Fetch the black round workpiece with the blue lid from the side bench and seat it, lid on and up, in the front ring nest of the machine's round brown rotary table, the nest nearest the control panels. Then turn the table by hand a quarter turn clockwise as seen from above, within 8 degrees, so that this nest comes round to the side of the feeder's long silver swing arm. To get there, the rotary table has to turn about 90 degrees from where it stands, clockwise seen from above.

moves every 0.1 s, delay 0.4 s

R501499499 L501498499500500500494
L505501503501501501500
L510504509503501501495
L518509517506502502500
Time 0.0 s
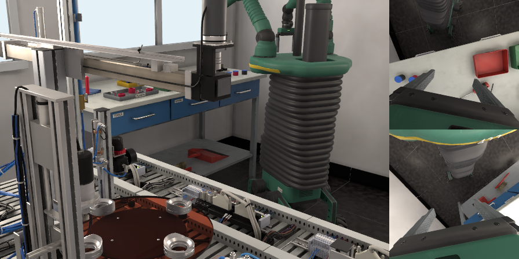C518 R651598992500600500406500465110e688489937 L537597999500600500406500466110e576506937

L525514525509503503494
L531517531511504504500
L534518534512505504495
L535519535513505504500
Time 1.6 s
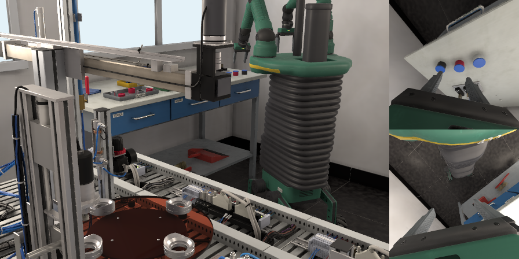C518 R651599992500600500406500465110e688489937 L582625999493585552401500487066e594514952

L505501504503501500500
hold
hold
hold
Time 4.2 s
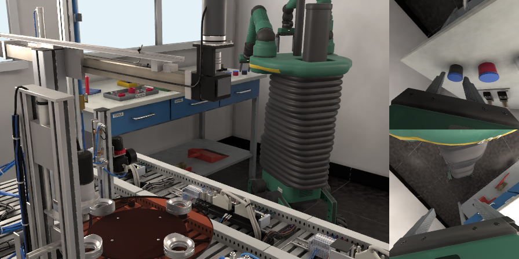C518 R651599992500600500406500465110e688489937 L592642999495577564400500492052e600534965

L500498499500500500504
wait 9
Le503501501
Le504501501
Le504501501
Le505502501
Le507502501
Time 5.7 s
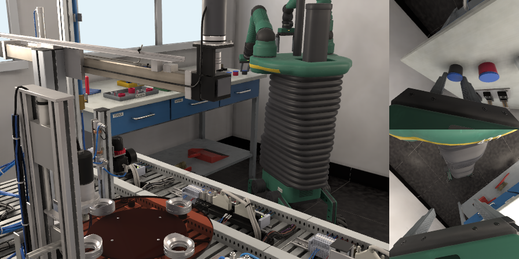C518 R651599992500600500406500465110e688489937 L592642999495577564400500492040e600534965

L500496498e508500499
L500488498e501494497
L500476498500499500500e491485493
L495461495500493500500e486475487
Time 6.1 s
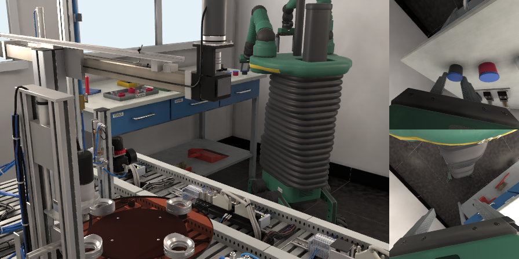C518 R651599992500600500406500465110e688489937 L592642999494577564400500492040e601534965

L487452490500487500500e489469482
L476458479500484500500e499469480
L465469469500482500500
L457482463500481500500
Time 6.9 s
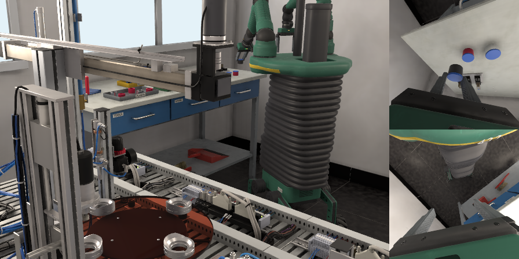C518 R651599992500600500406500465110e688489937 L580620999479576561406500467040e601518955

L454496455500480501500e503493493
L456495454500480501500
L457496452499480500500
L459496450499481500500
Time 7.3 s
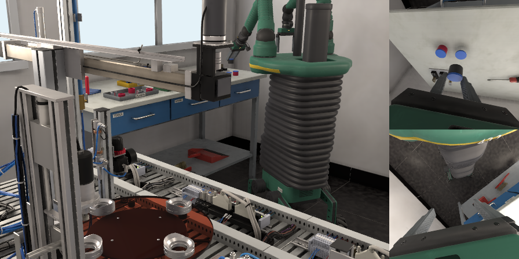C518 R651599992500600500406500465110e688489937 L560618999463577552419501442040e606512950

L461496450500481500500
L463495449500480500500
L465494449499480501500
L465495448499480501500
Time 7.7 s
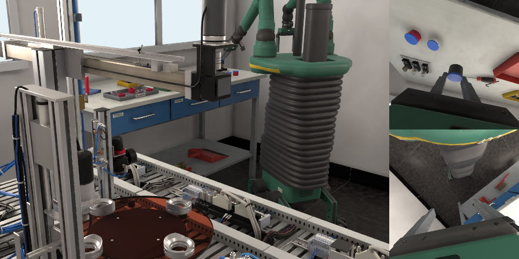C518 R651599992500600500406500465110e688489937 L542617999450577540438501421040e607509947

L465495447500481500500
L466494448500481500500
L467494448500481500500
L467494447499481500500
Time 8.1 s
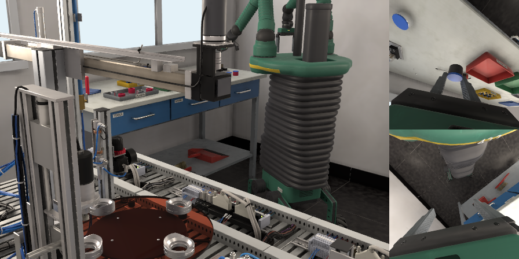C518 R651599992500600500406500465110e688489937 L526615998440576524463500407040e605506944

L468494447499481500500
L469495448500481500500
L469495448500481501500
L469495448500481501500e475501496
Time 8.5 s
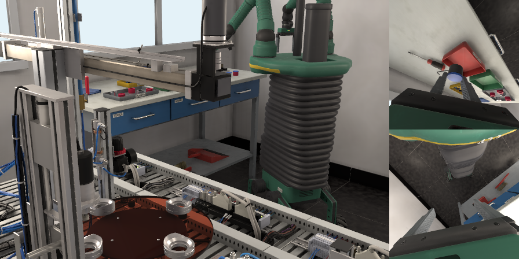C518 R651599992500600500406500465110e688489937 L512613977436577507490501401040e600504941

L469496447500480500500e472502494
L470497447500481500500e473504495
L471497447500481500500
L473497447500481500500
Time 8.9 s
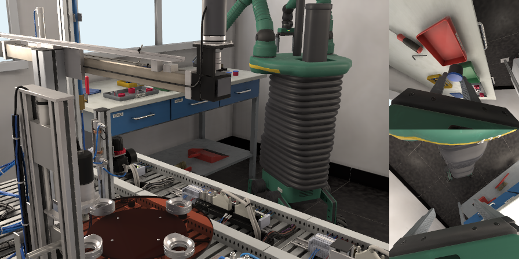C518 R651599992500600500406500465110e688489937 L498612955437577489518500402040e592503939

L474497446500481500500
L475497445499482501500
L476497446500482501500
L478497448500483501500
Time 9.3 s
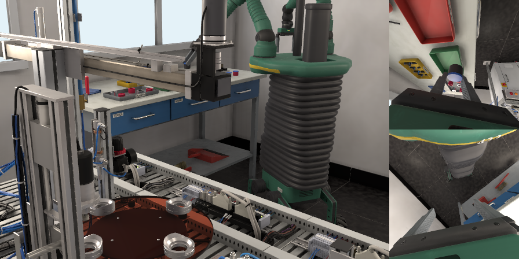C518 R650599992500600500406500465110e688489937 L485611933443577471545500411040e580504937

L480497453500486500500
L484498463500492500500
L490498475
L496497488
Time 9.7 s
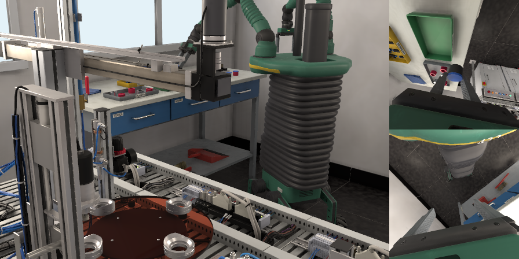C518 R650599992500600500406500465110e688489937 L473611910453577457568500426040e568508934

hold
hold
hold
hold
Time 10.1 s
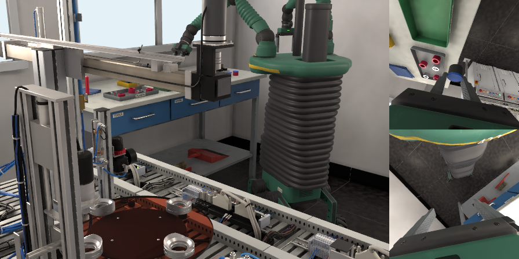C518 R650598992500600500406500465110e688489937 L467611897458577452575500434040e559511930

hold
hold
L502498500
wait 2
L502498499
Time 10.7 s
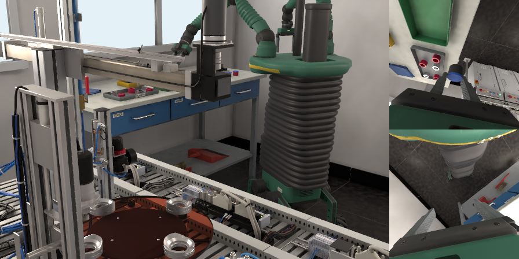C518 R650599992500600500406500465110e688489937 L467611896457577452575500433040e559511929

B499501500
B497503501
B494505503
B491508504
B488511505
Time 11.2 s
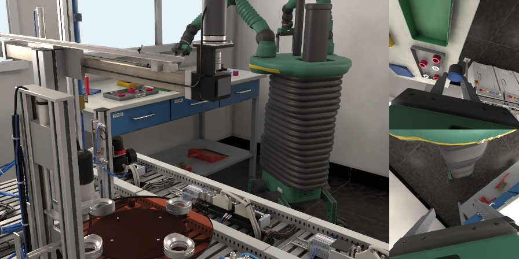C518 R650599992500600500406500465110e688489937 L467611896457577452575500433040e559511929

B484514506
B481516508
R500498498 B479519509
B476521510
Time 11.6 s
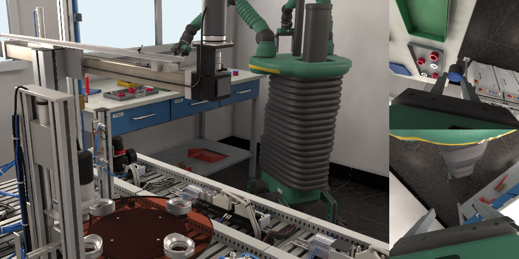C518 R648599988500600500407500464110e686489934 L466610890458577452575500434040e557511925

B473523511
B470526512
B468528513
B465530515
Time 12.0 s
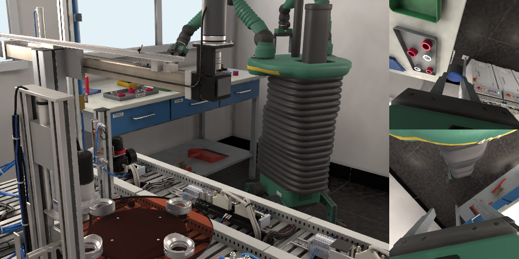C518 R643599979500600500408500462110e682489925 L462610877459577451577500436040e553511913

B463532516
L501499499 B461534516
B458536517
B456538518
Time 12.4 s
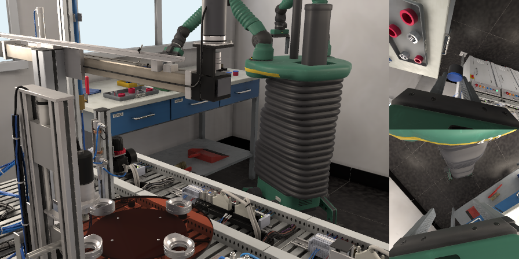C518 R634599962500600500409500459110e674489909 L457610854461577449579500439040e546511893

B454540519
B453541519
B451542520
B450543521
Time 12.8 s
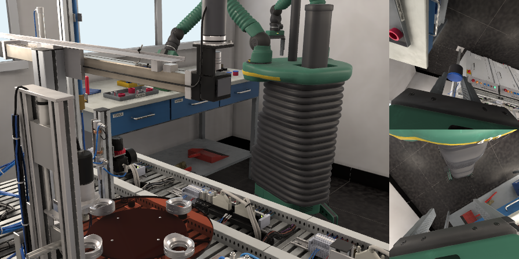C518 R621599936500600500412500453110e666489889 L451611817464577447582500443040e538511866

B448544521
B447545522
B446546522
B446547522
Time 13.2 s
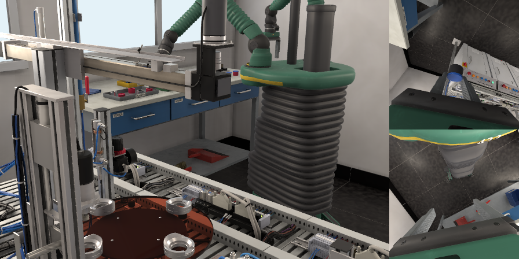C518 R608599907501600500415500448110e657489863 L446611778467577445586500449040e531511832

B445547523
B444547523
B444548523
B444548523
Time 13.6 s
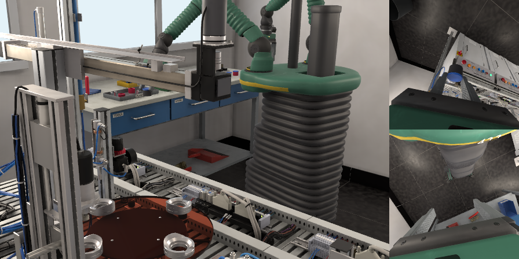C518 R598598874501600500418500442110e649489834 L445611734471577443589500454040e525511795

B444547523
B445547523
B446547522
B446547522
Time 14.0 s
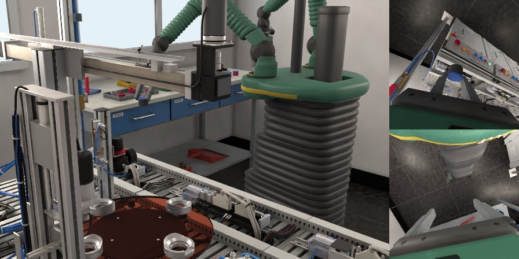C518 R588598839501600500423500436110e642489803 L446611689475577441592500461040e522511755

B446546522
B447545522
B449544521
B450543520
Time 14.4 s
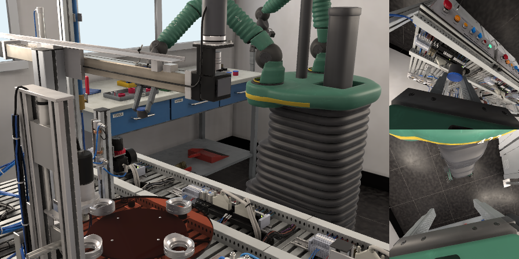C518 R582598804501600500427500431110e638489771 L450611644479577439595500468040e522511715

B451541520
B453540519
B455539519
B457537518
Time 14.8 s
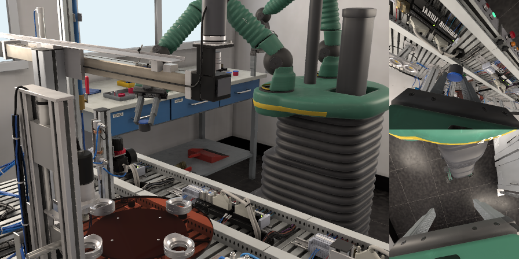C518 R578598769501600500432500426110e636489741 L457611601483577438597500474040e524511677

B459535517
B461534516
B464532515
B466529514
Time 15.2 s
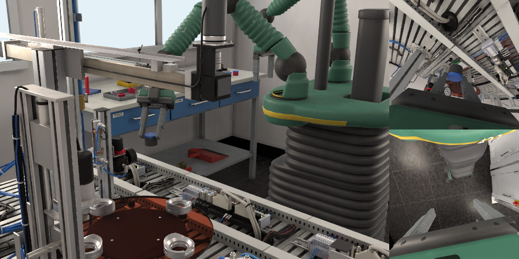C518 R576598739501600500437500422110e636489714 L466611564487577437598500480040e528511644

L501498501499500500500 B468527513
B471525512
B474523511
B477521510
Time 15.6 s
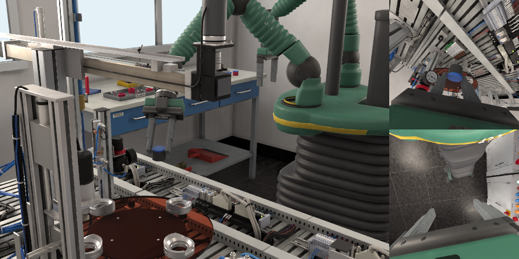C518 R576598715501600500441500419110e637489692 L475611534490577437599500485040e533511616

B480518508
B482515507
B485513506
B488510505
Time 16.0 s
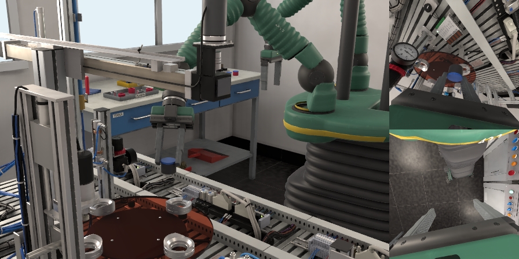C518 R577598696500600500444500417110e639489675 L482611512493576436599500488040e538511595

B492507504
B495505502
hold
hold
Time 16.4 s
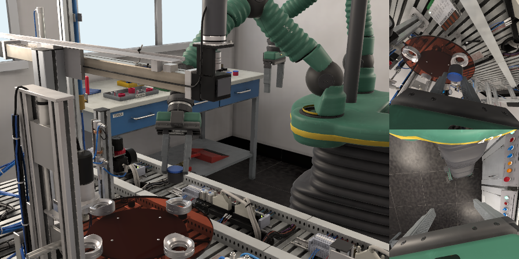C518 R578598685500600500445500416110e641489664 L487611499494576436600500491040e541511583

hold
hold
hold
hold
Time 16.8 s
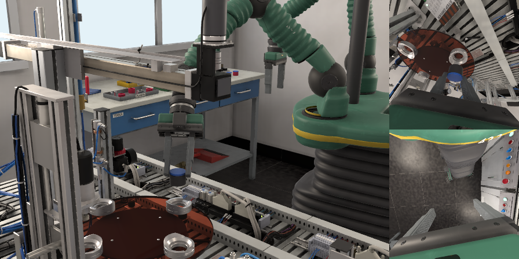C518 R578598683500600500446500416110e641489661 L488611496494576436600500491040e542511579

L502506497
L503513495
L503520494
L502523495
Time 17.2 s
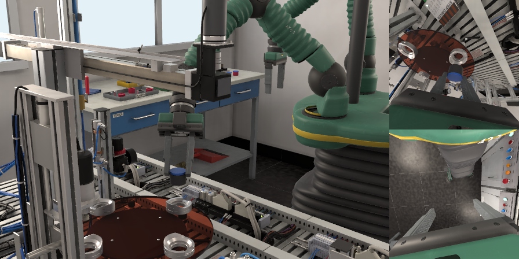C518 R578598683500600500446500416110e641489661 L488611496494576436600500491040e542511579

L502521498
L502515500
L502510501
L502507501
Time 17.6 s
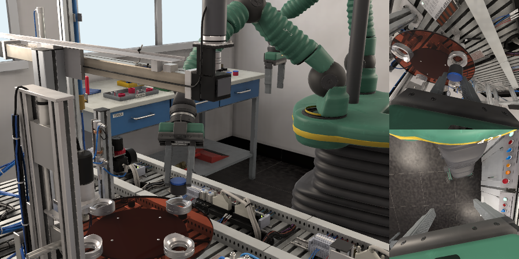C518 R578598683500600500446500416110e641489661 L489616495495576436600500491040e539515578

hold
L501500500
L501500500501500500500
hold
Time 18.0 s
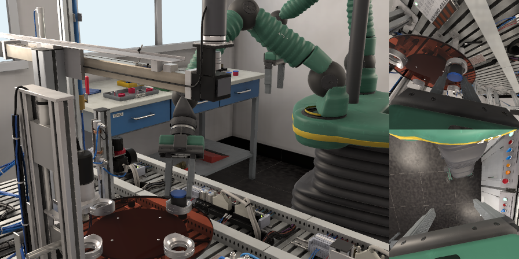C518 R578598683500600500446500416110e641489661 L489624494494576436600500491040e534520579

hold
L501499500500500500500
hold
hold
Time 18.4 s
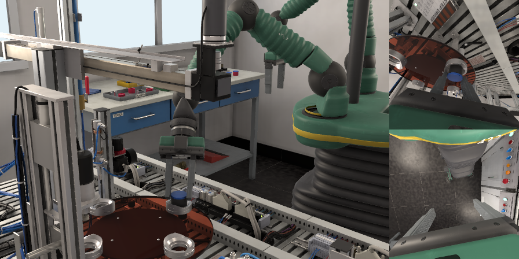C518 R578599683500600500446500416110e641489661 L489625494494577436600500491040e534520578

hold
L501499500500500500533
hold
hold
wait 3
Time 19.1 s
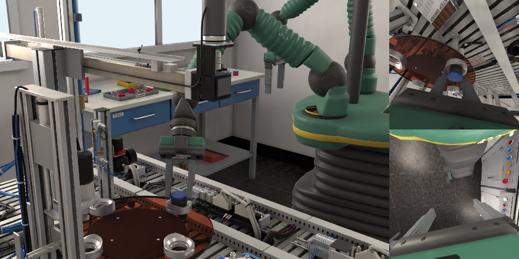C518 R578598683500600500446500416110e641489661 L489625494494576436600500491047e534520579

L501500501
L501505502
L501509502
L502510503
L504508501501501500500
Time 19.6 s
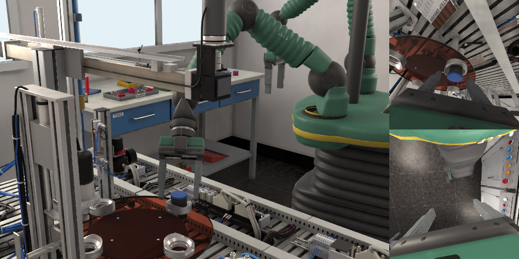C518 R578598683500600500446500416110e641489661 L489625494495576436600500491073e534520579

L508504497501505500500
L512500491500509500500
L516498485500512501500
L520498479500514500500
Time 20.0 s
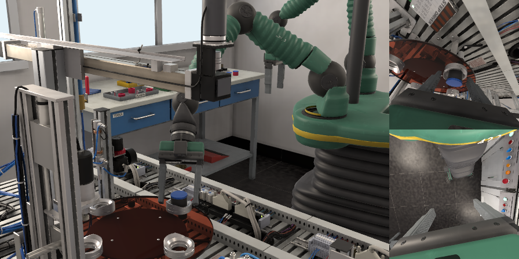C518 R578598683500600500446500416110e641489661 L489629495495576436600500491073e532523580

L521497475500516499500
L517498473499517500500
L515498472499516500500
L512498471499516499500
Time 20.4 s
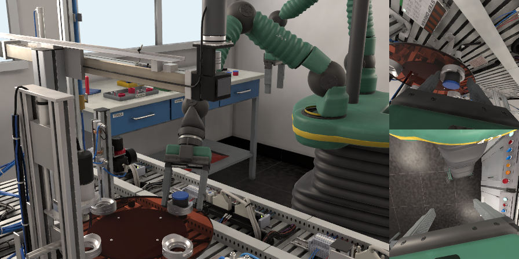C518 R578599683501600500446500416110e641489661 L492631492486577438598501479075e533522579

L510498470499516499500e498507471
L507498469499516500500e499509469
L505498469500517500500e501509466
L502498469500517500500
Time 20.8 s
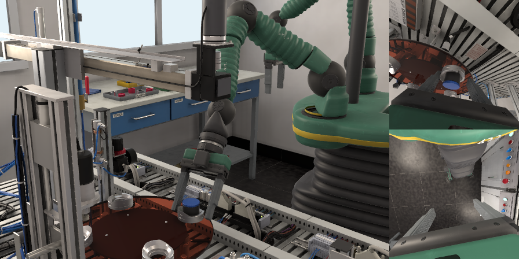C518 R578599683500600500446500416110e641489661 L497631482470577443589501454075e533522573

L500498470499517500500
L498497470499517500500
L495497471499517500500
L493497471499517501500
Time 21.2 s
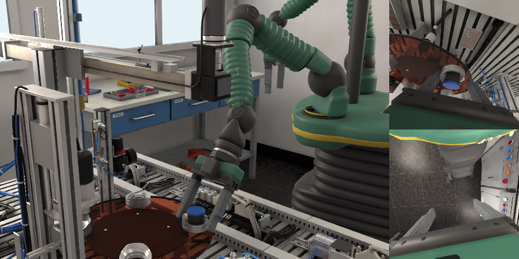C518 R578599683500600500446500416110e641489661 L498631471457577453574500433075e533525560

L490497472499517501500
L488497473499516501500
L486497475499516501500
L487497478499515501500
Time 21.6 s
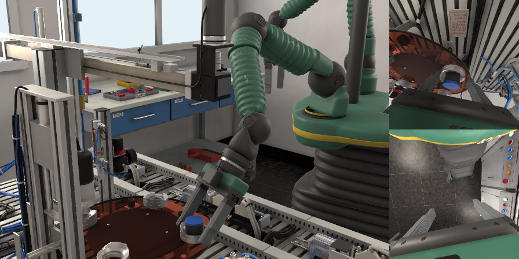C518 R578599683500600500446500416110e641489661 L497631462448577464557501418075e535530545

L489497483499511501500
L493497488498507501500
L497497492498503501500
hold
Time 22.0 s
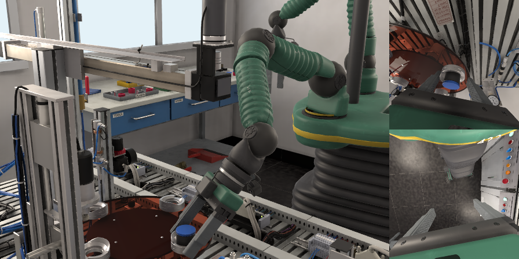C518 R578599683500600500446500416110e641489661 L490631451439577481531501405075e538539531

hold
hold
L500496500499499500525
L500493504
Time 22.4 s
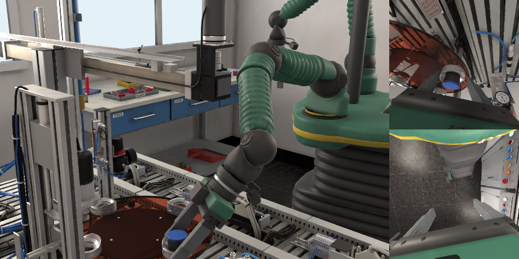C518 R578598683500600500446500416110e641489661 L487631447437577489518501402075e541546524

L504486508
L512479509
L522471511499500500500
L531468513
